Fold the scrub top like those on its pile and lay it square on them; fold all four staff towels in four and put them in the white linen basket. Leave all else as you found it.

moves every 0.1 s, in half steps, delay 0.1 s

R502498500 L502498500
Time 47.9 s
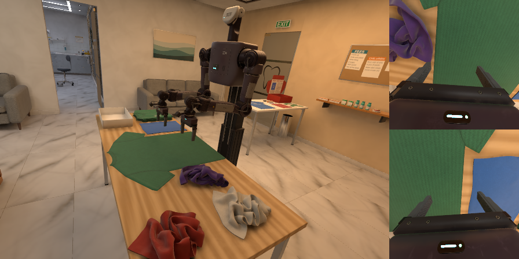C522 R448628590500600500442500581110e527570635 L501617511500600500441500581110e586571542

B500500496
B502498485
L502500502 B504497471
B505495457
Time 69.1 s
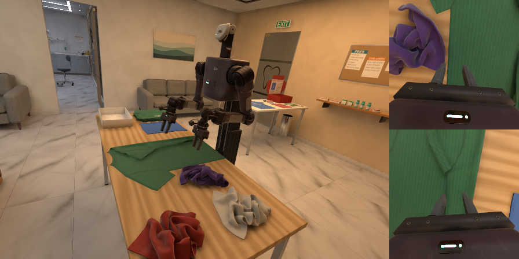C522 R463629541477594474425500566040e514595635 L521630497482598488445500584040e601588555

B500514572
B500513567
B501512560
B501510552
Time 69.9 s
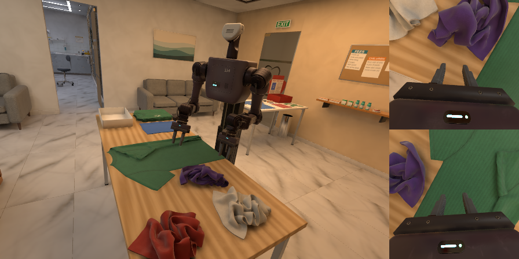C522 R487629506486594469408500540040e507595611 L557630481487598484422500563040e615588562

hold
hold
hold
hold
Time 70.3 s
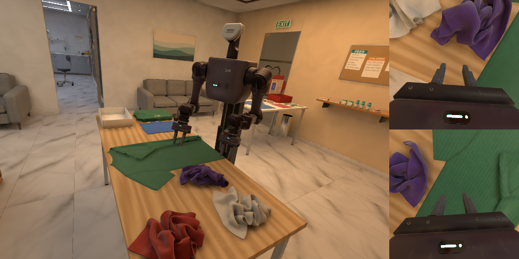C522 R487629506486594468408500540040e507595611 L557630481487598483422500563040e615588562

hold
R493506464496500502500 L504506528502506498500
R481512427492502503500 L507516556504512496500
R476514414490502505500 L510520563505514493500
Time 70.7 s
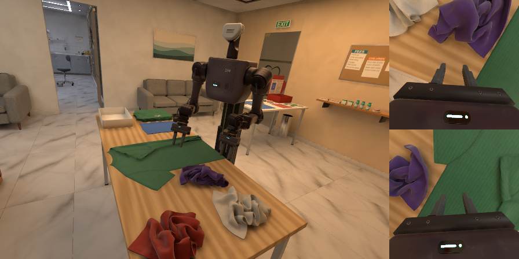C522 R485631498485593466409500540040e505595605 L558631487488598485425501566040e620586563

R478514416490502505500 L509518561505512493500
R478514416490502505500 L508518564505512493500
R478514416490502505500 L508518566506514495500
R478514414490500503500 L508518566506514495500
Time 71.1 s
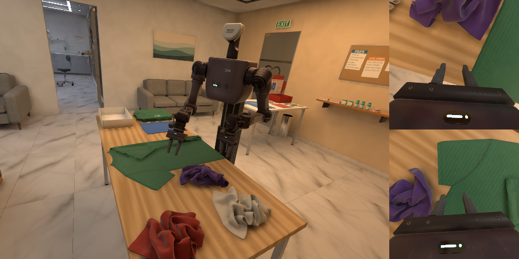C522 R480634479481590460409499542040e500594590 L559635501491599490432501573040e633582561

R478514414490500503500 L508518564505512493500
R478514416490502505500 L510518563505512493500
R478514416490502505500 L508518564506514495500
R476514416490502505500 L508520566506514495500
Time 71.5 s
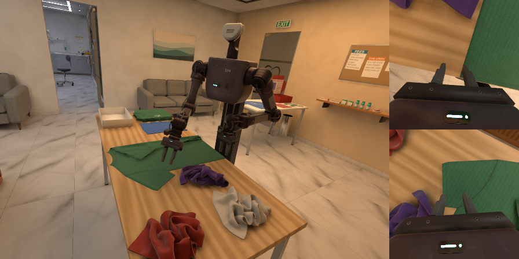C522 R476637462479587456410499543040e499590578 L561639513495600494438501579040e642579555

R476514416490502505500 L506520566505514493500
R478512416488502503500 L506518564507514493500
R479512422490500503500 L507516560506512495500
R488506453494500503500 L506510540504506498500
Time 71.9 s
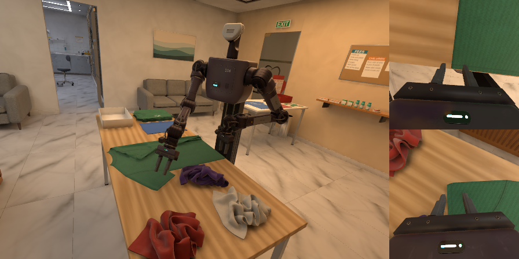C522 R471641443476583450410500544040e498581561 L562643526499600499447500585040e648577545

R497500486 L501504514502502498500
hold
hold
hold
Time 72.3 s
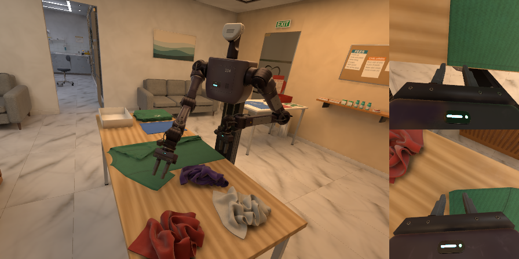C522 R470642439475582449410500544040e498576555 L563644529500600500448500586040e649577542

hold
hold
R498498502
hold
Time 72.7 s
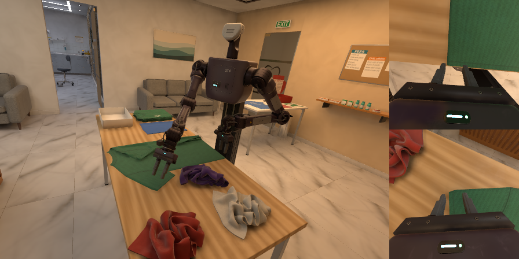C522 R470642439475582449410500544040e497576555 L563644529500600500448500586040e649577542

hold
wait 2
Re482496502
Re470492501
Re472488498
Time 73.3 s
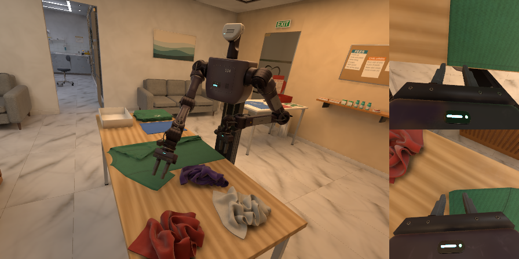C522 R470642439475582449410500544040e494576555 L563644529500600500448500586040e649577543

R499508506e480486496 L498508504
R497532508e491486491 L496530504500502500500
R493548511500502500500 L496544504
R495546507 L498544502
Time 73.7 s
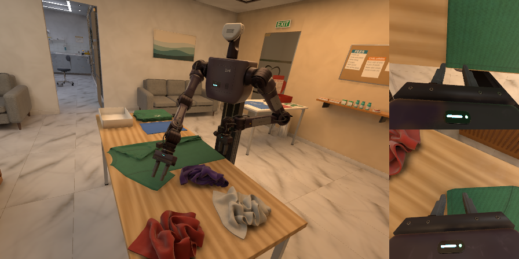C522 R469648440474582449410500545040e492573553 L562650529500600500449500586040e649578537

R499538506 L498536502
R501530506 L498528504
R500518504 L500520504498502500500
hold
